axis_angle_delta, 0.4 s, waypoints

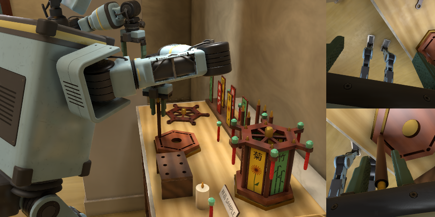R 385 -148 159, 0 -1 -100, 28 -96 1, 34. L 491 87 330, 0 0 -100, 0 -100 0, 110. Base. Camera -462 -937 683, 68 61 -40, 66 -75 -3

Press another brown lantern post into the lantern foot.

right position: 0.5 -0.8 7.9
left position: 0.0 0.0 0.0
base: 0.0 0.0 0.0
